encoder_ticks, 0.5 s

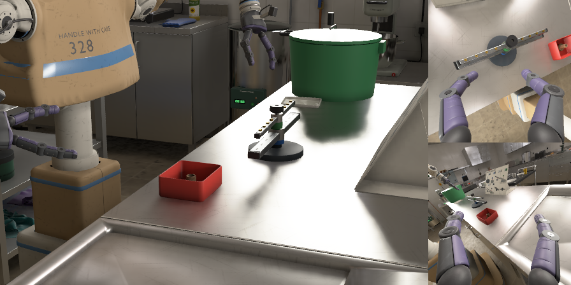R joints -4 70 24 70 -80 55 128, 371 -461 223, 56 82 -14, 75 -57 -34, 126, tips 0 -74 146, 0 74 147. L joints 137 73 -121 121 -65 13 -136, 397 344 226, 39 -31 -86, -20 -95 25, 80, tips 0 49 146, 0 -48 146. Torso joints 577. Base. Camera 1250 -1435 585, -47 83 -29, 87 49 0
1998,2839,2318,2846,1136,2672,3508,126,0,-74,146,0,74,147,3605,2880,676,3429,1308,2194,499,80,0,49,146,0,-48,146,577,0,0,2048

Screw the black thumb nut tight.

done
